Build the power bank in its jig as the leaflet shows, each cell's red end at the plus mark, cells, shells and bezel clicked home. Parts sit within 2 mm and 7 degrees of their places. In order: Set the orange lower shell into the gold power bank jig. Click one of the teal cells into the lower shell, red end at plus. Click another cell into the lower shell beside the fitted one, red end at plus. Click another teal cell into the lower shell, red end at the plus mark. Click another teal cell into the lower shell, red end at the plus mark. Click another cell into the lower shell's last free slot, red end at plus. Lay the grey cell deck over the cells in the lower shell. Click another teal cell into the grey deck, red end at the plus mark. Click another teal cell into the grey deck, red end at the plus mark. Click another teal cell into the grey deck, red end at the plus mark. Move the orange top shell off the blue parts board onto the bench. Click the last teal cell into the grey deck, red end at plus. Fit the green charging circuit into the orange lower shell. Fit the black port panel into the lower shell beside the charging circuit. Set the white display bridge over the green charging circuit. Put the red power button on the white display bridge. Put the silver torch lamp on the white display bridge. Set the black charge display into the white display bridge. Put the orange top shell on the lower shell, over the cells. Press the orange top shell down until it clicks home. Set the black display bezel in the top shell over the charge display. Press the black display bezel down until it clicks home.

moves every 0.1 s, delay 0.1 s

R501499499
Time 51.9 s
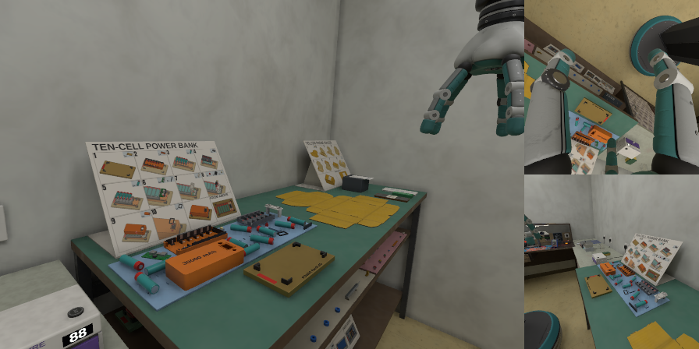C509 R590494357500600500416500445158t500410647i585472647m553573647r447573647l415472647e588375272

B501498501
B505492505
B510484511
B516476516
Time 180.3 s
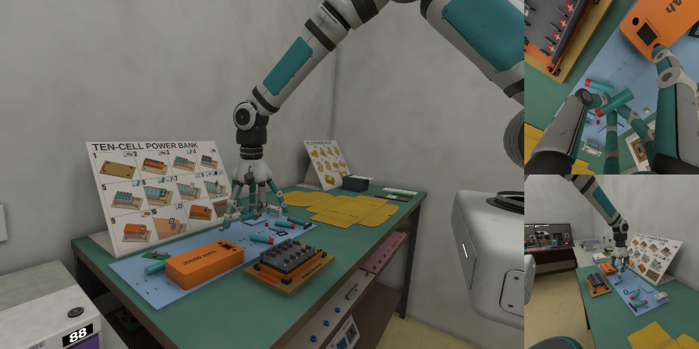C509 R497552414502600507430497571016t500484647i590471645m509513646r491513646l407470644e563424367

R513499466503456500500r502493496l502500501
R513499466502456500500l502501501
R513499467502457500500
R513499467503457501500
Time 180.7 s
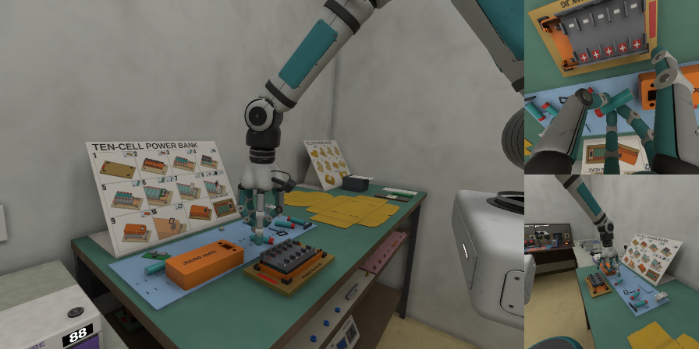C509 R502552399497599511401495514016t500484647i589471645m509513646r491513646l410471645e569418358

R514499467503457502500
R514499467502457502500
R513500469501458502500
R511500471501461502500m499493497
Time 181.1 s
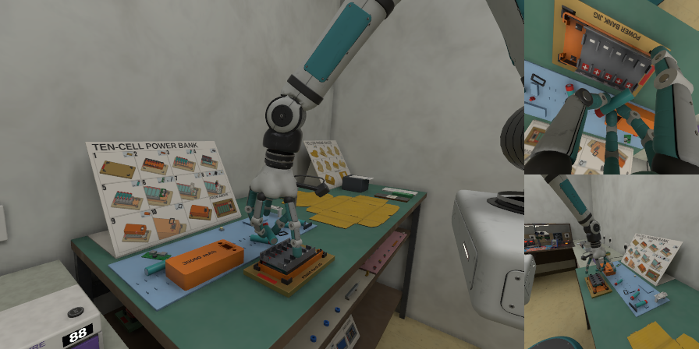C509 R507552385487599511413494452016t500484647i589471645m509513646r491513646l411471645e578413352

R509503478501471501500
R506509488500483501500
R503510496500493501500
R501505500500498500500
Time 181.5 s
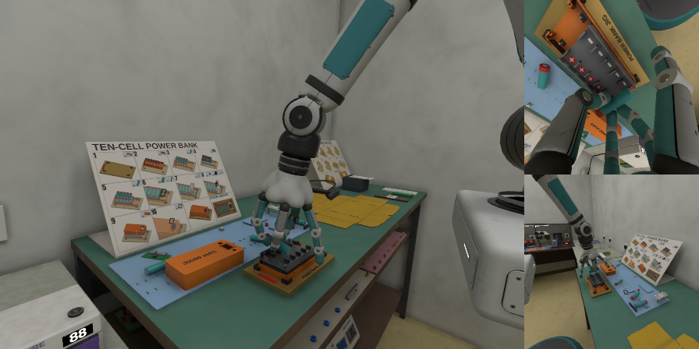C509 R509555377482598506436493424016t500484647i589471645m510513646r491513646l411471645e579413351

hold
R502499500
R502499500
hold
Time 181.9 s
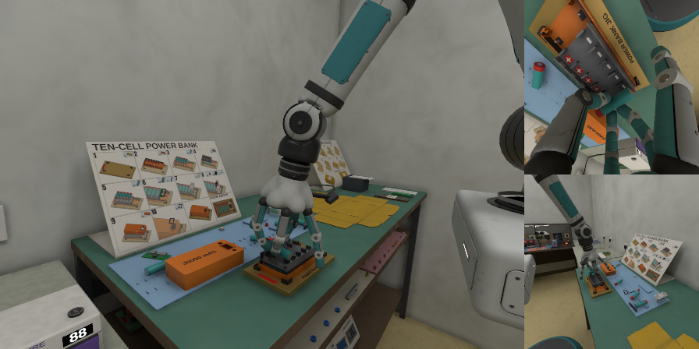C509 R510556377482598506436493423016t500484647i589471645m510513646r491513646l411471645e578413351

hold
R501501501499500500500
R501502502498500499500
R501504502
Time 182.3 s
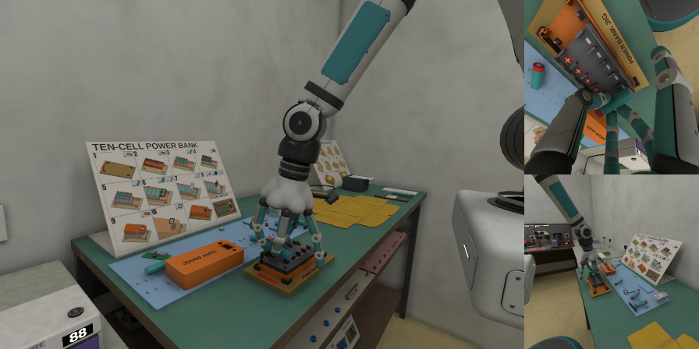C509 R510556377483598505436493423016t500484647i589471645m510513646r491513646l411471645e577413352

R501504501500500499500
R501503500498500497500r501493497
R501502500496500495500
R501501501496500496500
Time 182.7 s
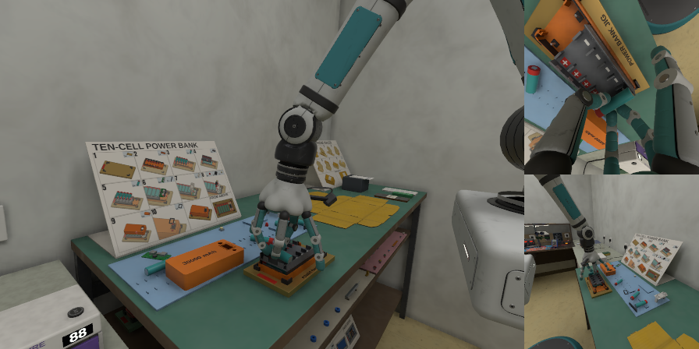C509 R509558377488599501436493423016t500484647i589471645m510513646r490513646l411471645e574415353

R501500500
hold
hold
Rt500507496m499495498r501495498
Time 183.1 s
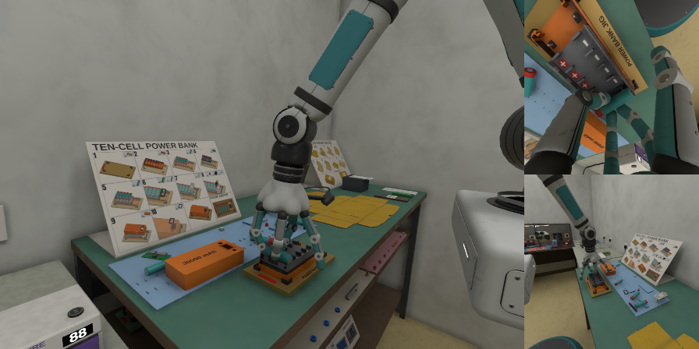C509 R510559377489599500436493423016t500484647i589471645m510513646r490513646l411471645e574415354

Rt500503499m500498500r500498500
Rt500499500m500501500r500501500
hold
Rm501501499r499501499
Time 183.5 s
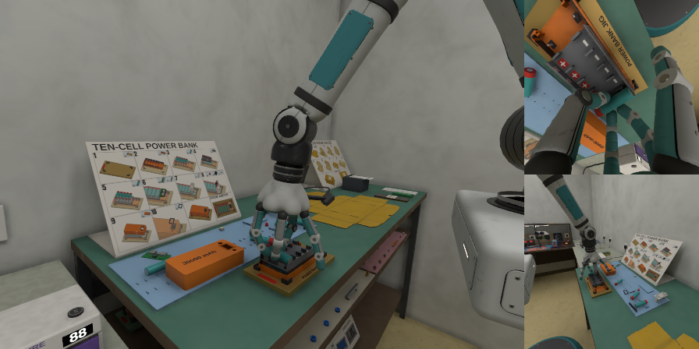C509 R510559377489599500436493423019t500482647i589471645m510514646r490514646l411471645e573415354

Rt500499500
Rt500498500m502502500r498502500
Rt500497499
Ri510497495l490497495
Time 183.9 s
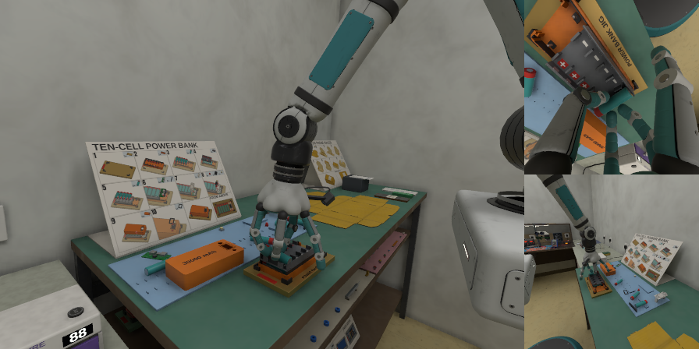C509 R510559377489599500436493423024t500479647i590471645m511516646r488516646l411471645e574415354

R501499501t500499500i516495490l484495491
Ri516495489m501501500r499501500l482494488
Ri510497493l488496491
R501498500i509497492m501501501l491497492
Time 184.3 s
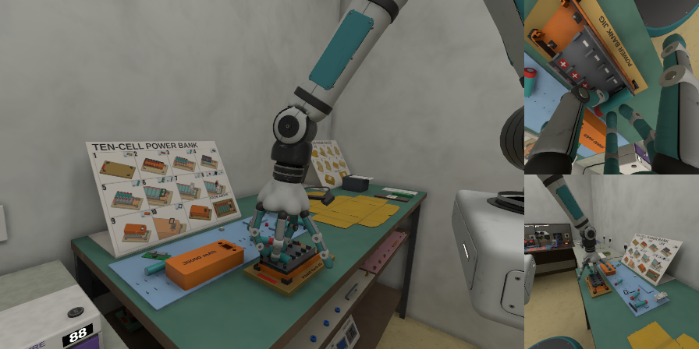C509 R510559377489599500436493423025t500479647i606466635m512517646r488517646l394466635e574415354

R503490501500500499500i507498494l494498495
R505483503500500497500
R508486507500500494500l498499498
R510495510500500491500
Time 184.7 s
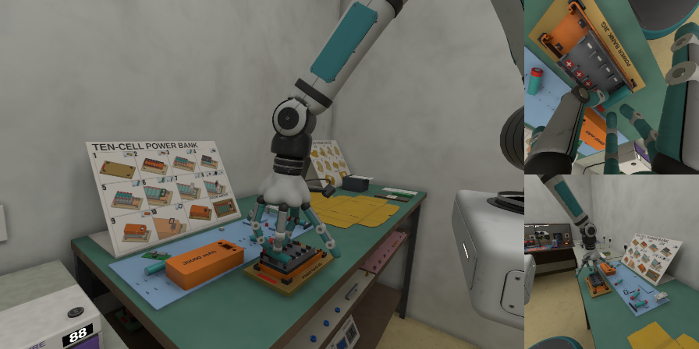C509 R511554378494600500436496423026t500479647i612464630m513518647r487517646l388464630e576414353

R508503507500500493500
R504507503
R501507501
R501507500l499500500
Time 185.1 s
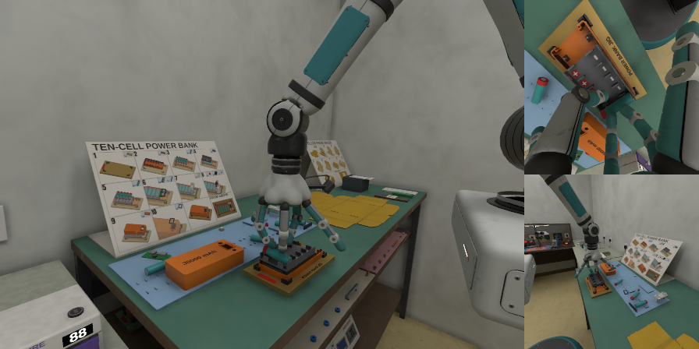C509 R513556380500600500436500423025t500479647i612464630m513517647r488516645l388464629e573415354

R502509500r499502502
R502510500m499501500
R502508500
Rr500504503
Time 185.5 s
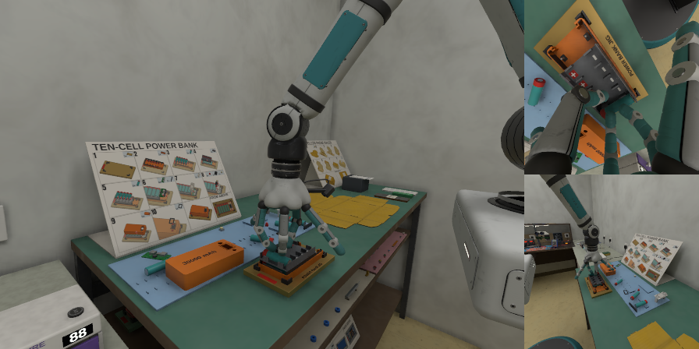C509 R513557380499600500436499423023t500479647i612464630m512515645r488514645l387463629e572416355

Rm500503502r499505503
Rr499506503
Rm500504502r499507503
Rm500504503r499508504
R502504501m500505503
R502497502r499509504
R500491506501499499500
R495491521501494500500m501502501r498506502
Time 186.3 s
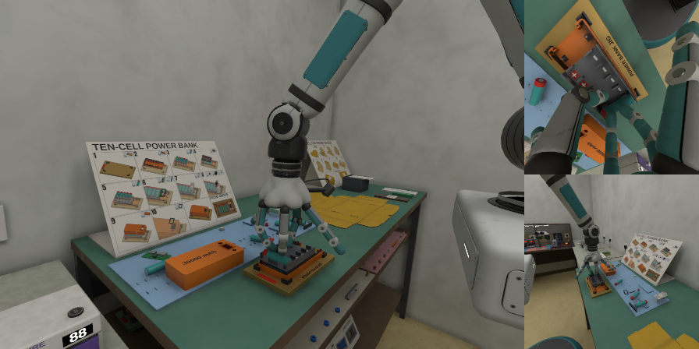C509 R513556381500600500436500423028t500479647i612464630m512519648r488520648l387463629e573415355

R491494537500490500500m500498499r500498499
R489498547500487500500r500495498
R488499549500486500500
R487500549500486500500
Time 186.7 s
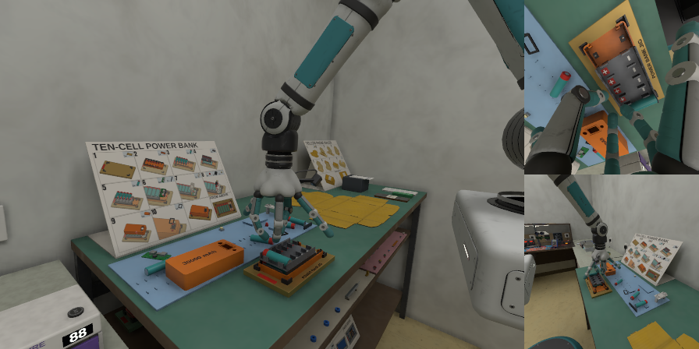C509 R508555399500600500451500413028t500479647i612464630m512518647r487519648l387463629e569419363

R488503548500487501500
R491512539501489501500
R494521528501492500500
R497522515501496500500
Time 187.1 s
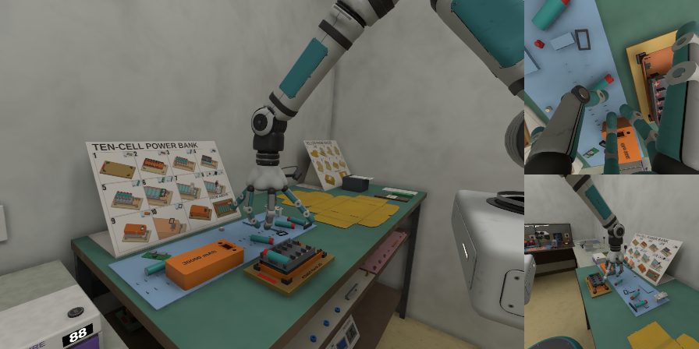C509 R504558415500600499465499406027t500479647i612464630m512518647r487518647l387463629e563426373

R499516505
R500507500
R501502499
hold
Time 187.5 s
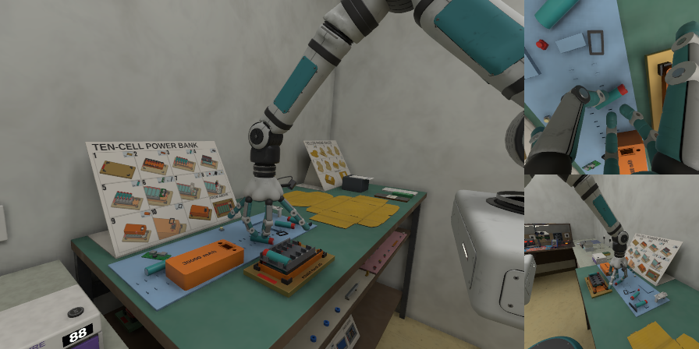C509 R503564417500600500467500406027t500479647i612464630m512518647r487518647l387463629e560429375

hold
hold
R501505501
R501511501
R501512501
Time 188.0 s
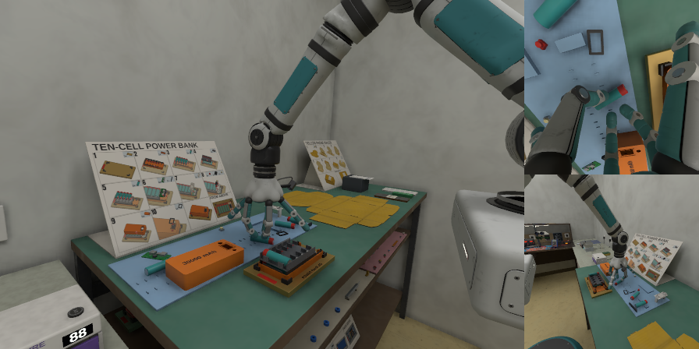C509 R503567418500600500467500406027t500479647i612464630m512518647r487518647l387463629e559430376

R501509500
R501504500
R501501500
hold
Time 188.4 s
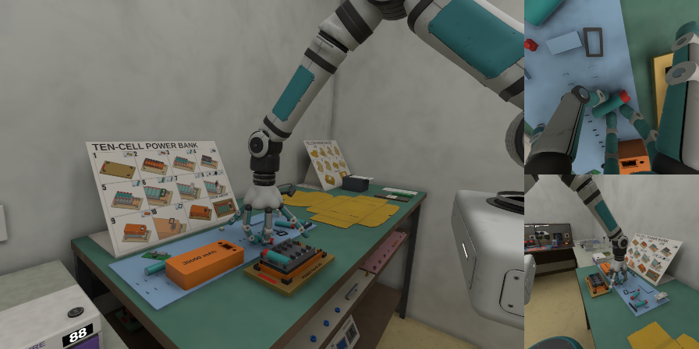C509 R503570418500600500467500406027t500479647i612464630m512518647r487518647l387463629e558431377

hold
Rt500502500m499498500r502498500
Rt500505500m497495500r504495500
Rt500505500
Rt500506500m497495500r504494499
Rt500501499m499499499r505493498
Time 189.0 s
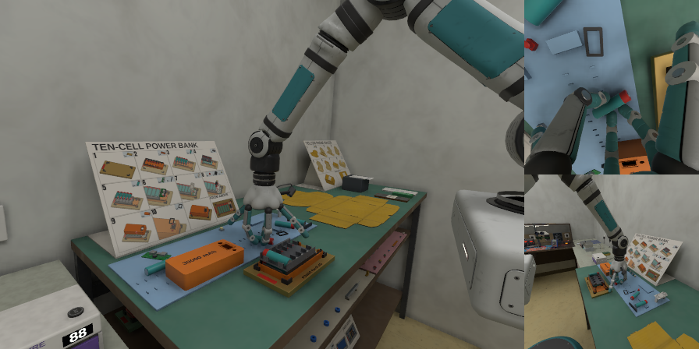C509 R503569418500600500467500406020t500483647i612464630m510515648r489516648l387463629e558431376

Rt500502499m498497499r503496498
Rt500505497i499500501m497495497r504494496l501500501
Rt500509496i495501504m495493496r505492495l504501504
Rt500511495i494502505m495492495r506490494l506502505
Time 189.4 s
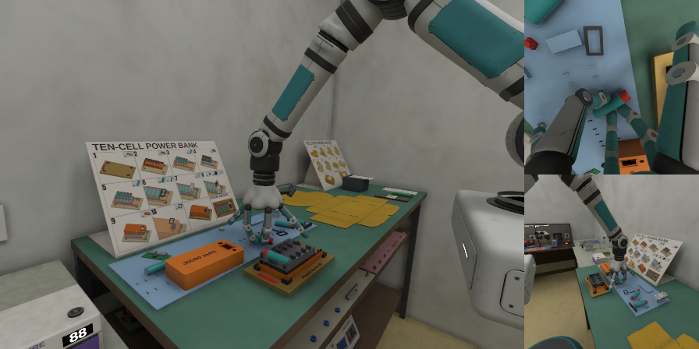C509 R503569418499600500467500406018t500483647i612464630m510514647r489515648l387463629e558431376

Rt500510495i494502505l507502506
Rt500509495i494502505m496491495r507490494l506502505
Ri494502505l506502505
Ri494502504l506502505
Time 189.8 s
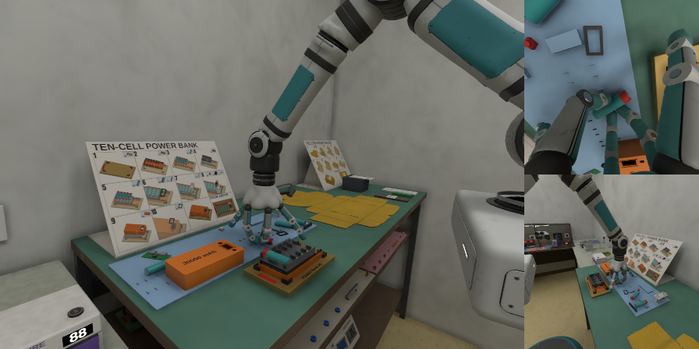C509 R502569418499600500467500406017t500485647i605466636m509514647r490515648l395466636e558431376

R502498501i494502504l506502504
R502490501i494502504l503501502
R503479500500502499500i493502504
R504467496500512499500
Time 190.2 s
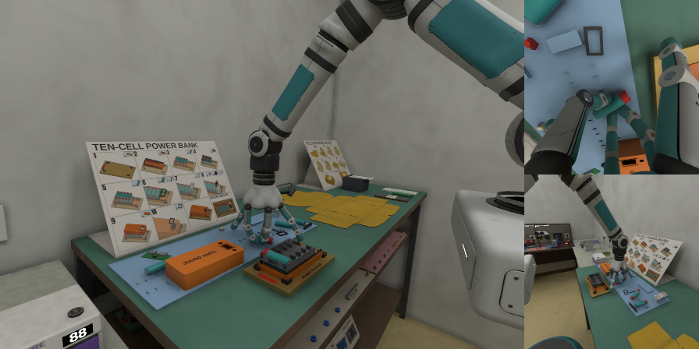C509 R503567418500600500466500406016t500484647i598468641m509514647r491514647l403469642e560429375

R504464491500523499500r504491495
R504475488500533498500i496501502
R505489486500540497500
R506497485499544497500
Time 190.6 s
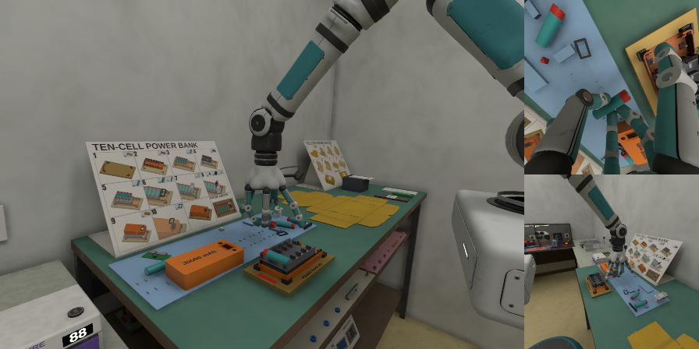C509 R505555413503600500428502431016t500484647i592470644m509513647r491514647l403469642e565424370

R506498485499544497500
R507499484498544498500i498501501m497492496r504492496
R507500484498544498500
R507500485498544498500
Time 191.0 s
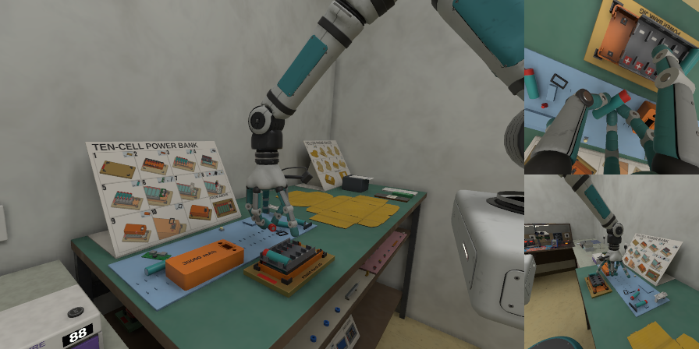C509 R507555407504600496402503481016t500484647i590471645m509513647r491514647l403469642e566422368

R506499485497544498500
R506499485497544499500
R507499485497544500500
R507499485497544500500
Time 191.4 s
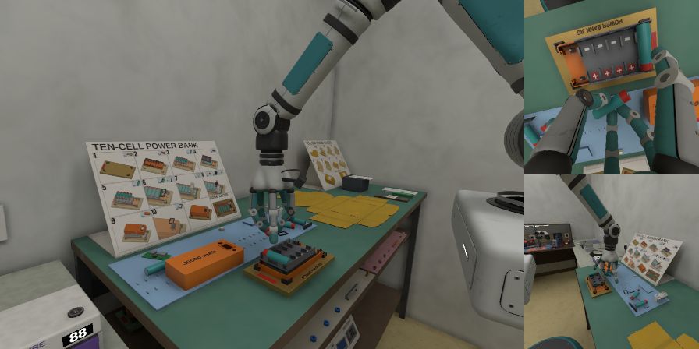C509 R509555400502599490411506545016t500484647i589471645m509513647r491514647l403469642e568420366

R507499485497543500500
R507499485497543501500
R507499485497544501500
R508499484497544502500m497491496r503491496
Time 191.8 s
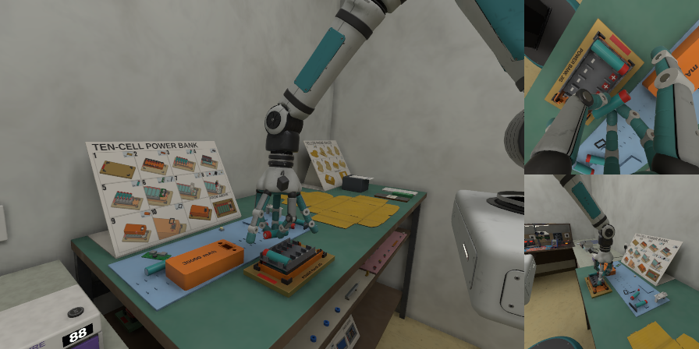C509 R511555393493599487456509589016t500484647i589471645m509513647r491514647l403469642e573417363

R508499484497543502500
R507499484498543502500
R507499484498543502500
R507499485499540502500
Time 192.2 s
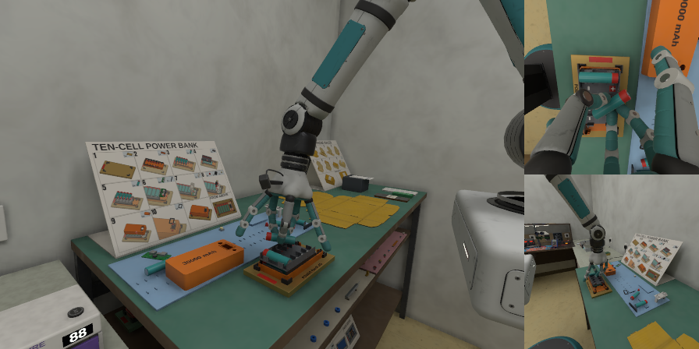C509 R513555387483598491518512598016t500484647i589471645m509513647r491513647l403469642e579414357

R506500487499535502500
R504501490500526502500
R503502494500516501500
R502502498500507501500
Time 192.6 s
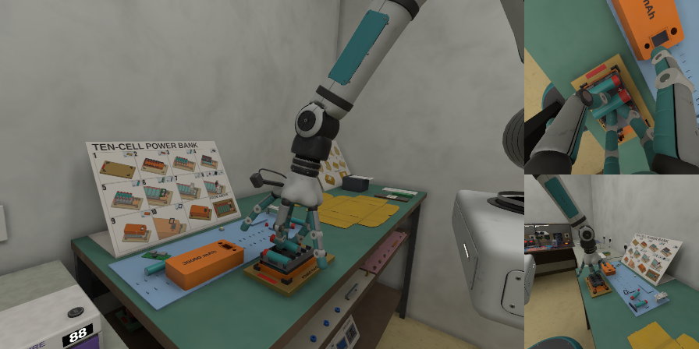C509 R515556382478598500559513579016t500484647i589471645m509513647r491513647l403469642e582412353

hold
hold
Rm498491496r502492496
hold
hold
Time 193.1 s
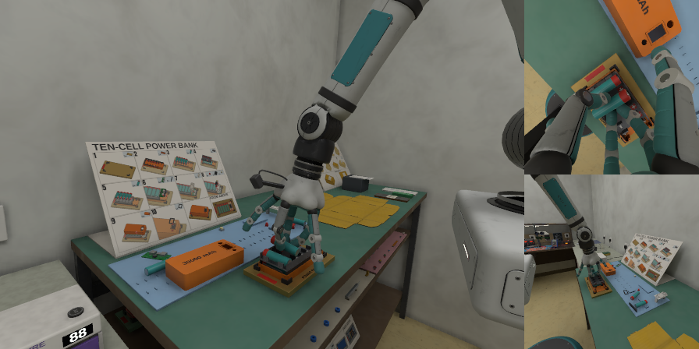C509 R515556381478598500562514577016t500484647i589471645m509513647r491513647l403469642e581412353

R500498500499503500500
R499498500499504500500
R499499500500503500500
R500502500
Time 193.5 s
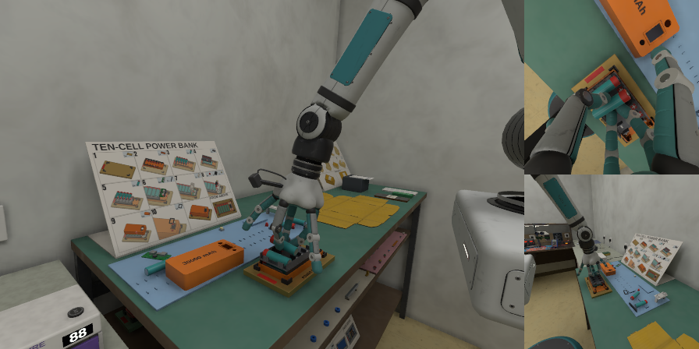C509 R514556381478598501565514575016t500484647i589471645m509513647r491513647l403469642e581412353

R501504500
R502504500
R502503500497500498500
R501502500495500495500
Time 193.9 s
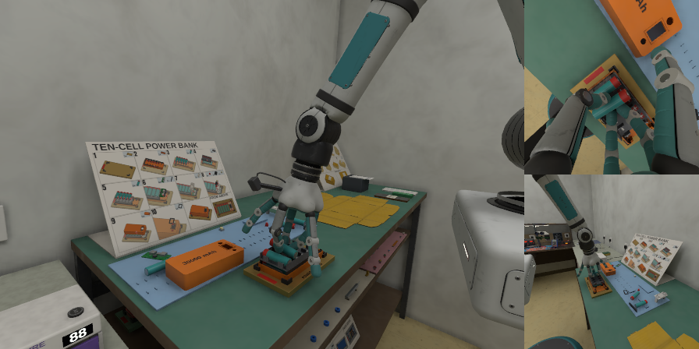C509 R515558381480598498565514574016t500484647i589471645m510513647r491513647l403469642e579413354

hold
R501501500
R502501500
hold
R501499500
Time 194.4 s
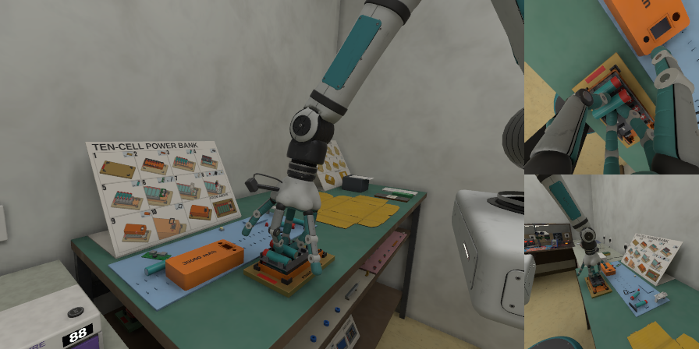C509 R515558381482598496566514574016t500484647i589471645m510513647r490513647l403469642e578414355

hold
hold
hold
Rt500509496m498492497r501493497
R501500500t500504499m499497499r501497499l499500499
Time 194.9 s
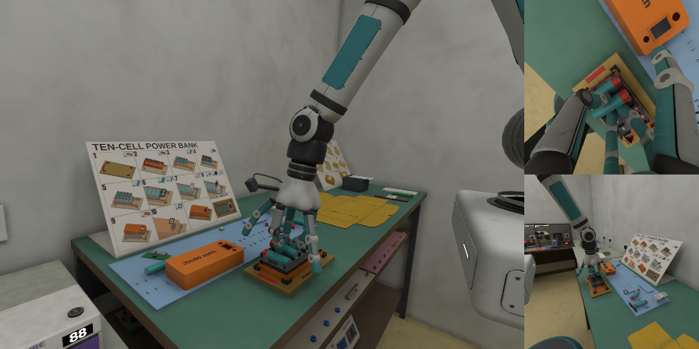C509 R515558381483598497566514574016t500484647i589471645m510513647r490514647l403469642e578414355

R502501500t500499500m500500499r500501500l499500500
Rm501500500
Rm501500499r499500499l498499499
Rt500498500m501500500
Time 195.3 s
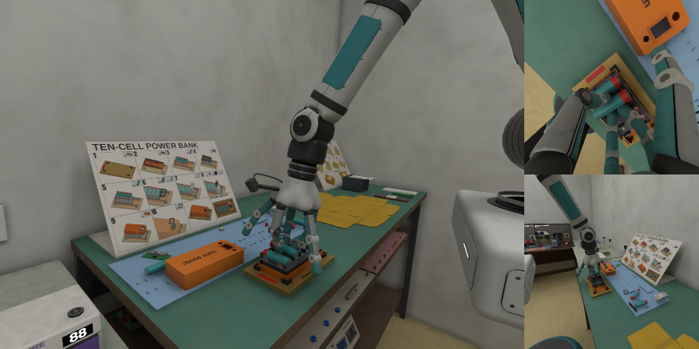C509 R515558381482598497566514574019t500483647i589471645m510515648r490516648l403469642e578414355

Rt500497500i502500499m502501499r498501499l499500499
Rt500494500m504503499r496503499
Rt500493501m504504500r496504500
Rt500492501m502503500r498502500l497499498
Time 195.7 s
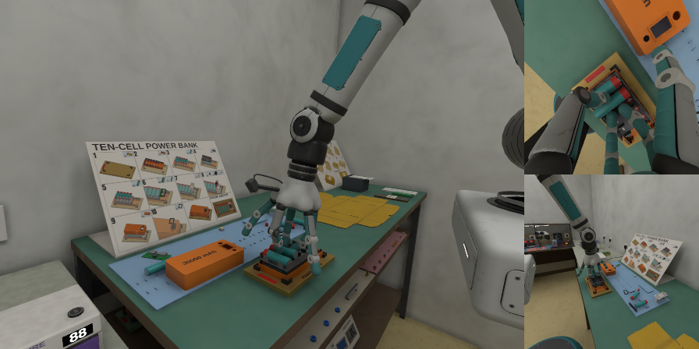C509 R515558381483598497566514574026t500481645i591471645m514518647r487518647l406470644e578414355

Rt500493502m500501500
Rt500493502
Rt500494502
R500495500t500494503
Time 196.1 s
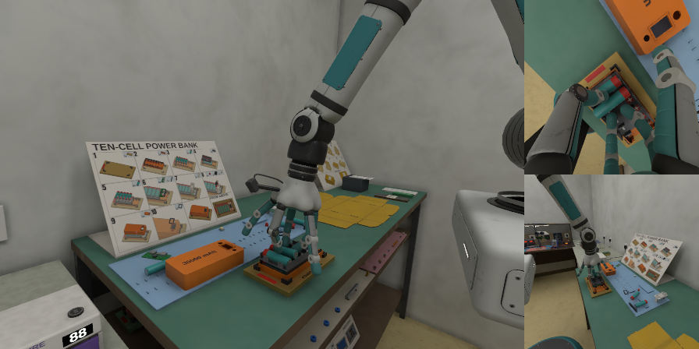C509 R515558381483598497566514574029t500478645i591471644m513518647r487519647l405470643e578414355

R500490500t500495503
R497487497498499498500t500502501i508497495l494498496
R494488494496498495500t500505499i513495492r501499500l489496492
R492492494495498494500t500505499i515495490m499499500l491497493
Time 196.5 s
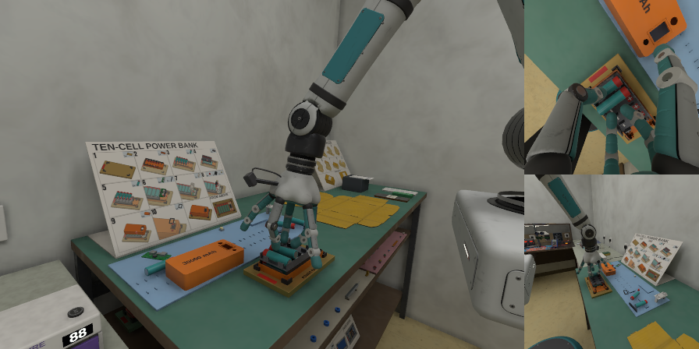C509 R513554380486599494565514575030t500476648i597469641m513518647r487518647l401468641e579413354

R493497494496498495500i514495490l489496491
R496502496497499497500i510497492
R499506499
R501508500500500500500i502499498
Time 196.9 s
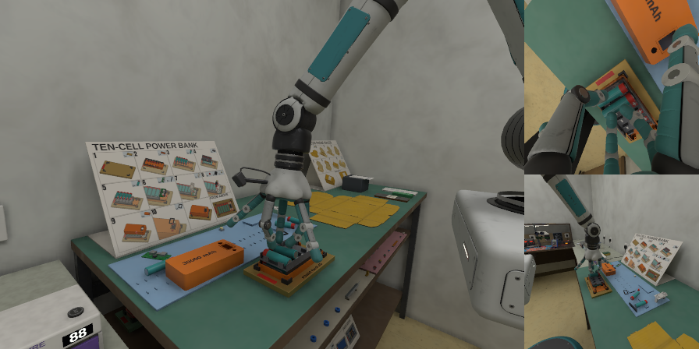C509 R511555378492599489565514575026t500478647i610464632m513517647r488516646l393465635e575415356

R501507501i503499497
R501508500l496499497
R502509500
R502507501m501504502r500505502l496499496
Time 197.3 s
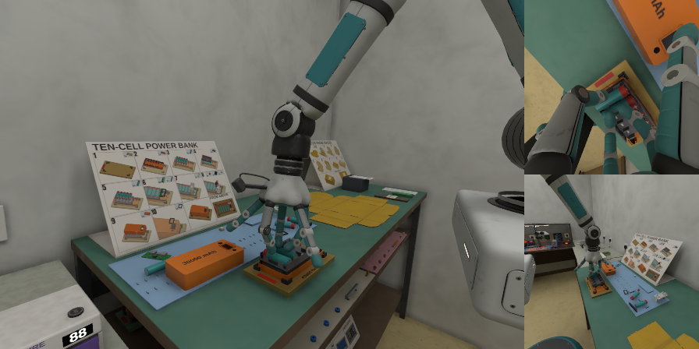C509 R511557378492599490565513575022t500478647i611464631m512514645r487513645l391465632e573415356

R502504501r500506502l497499497
Rm502506503r500508503
Rm502507503
Rm502508503r501510503
Rm502509504
R502502501m502510504r501511504
R502496503m503510504r501512504
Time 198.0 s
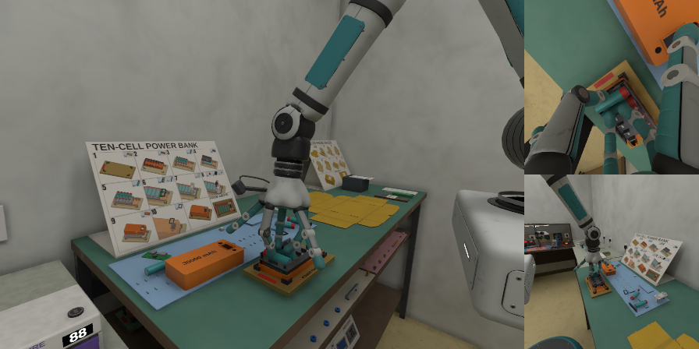C509 R511557378492599490565513575022t500479647i611464631m512514645r487514645l388464630e573416356

R503488506500499500500m503511504r501512504
R505488519501497500500r499511504
R507494535503495499500m500499500r499499500
R509498545504494499500m499495498r499494498
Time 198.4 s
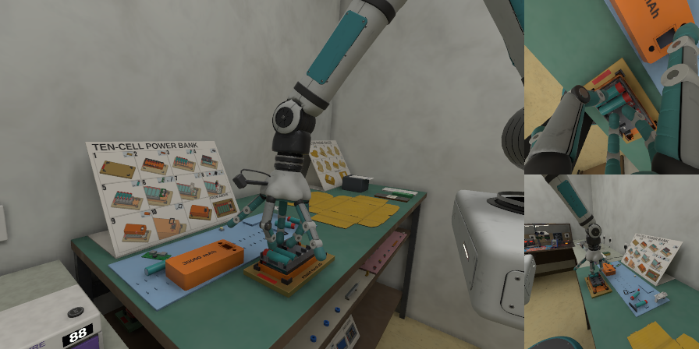C509 R512554383492599491563512577035t500479647i611464631m514524649r488525649l388464630e576415358

R509499549505494499500m498494498r500493497
R510499549505494499500r500495498
R510500549505493499500
R509500550506493499500
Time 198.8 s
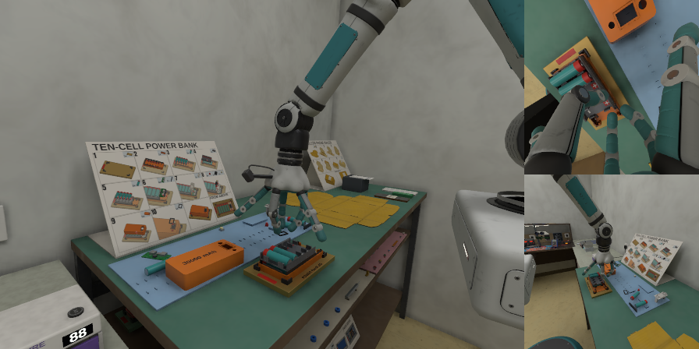C509 R516554407495600497554506584027t500478647i611464631m512518647r487518647l388464630e575417365

R509499550506493499500
R510499549506494499500
R510500549506494499500
R509500549506493500500
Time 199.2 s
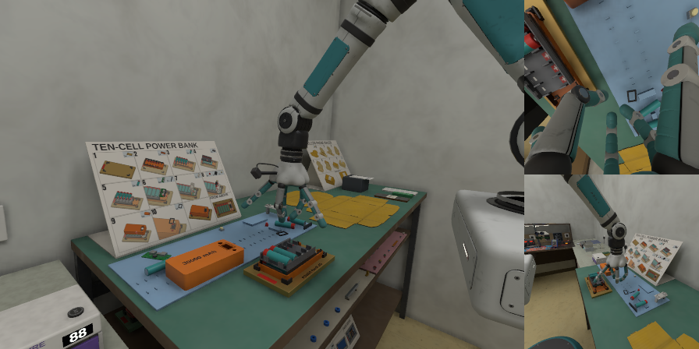C509 R520554429496600504546498589027t500478647i611464631m512518647r487517647l388464630e574421373

R509502549505493500500
R508510541504495500500
R506520530504496500500
R504522517
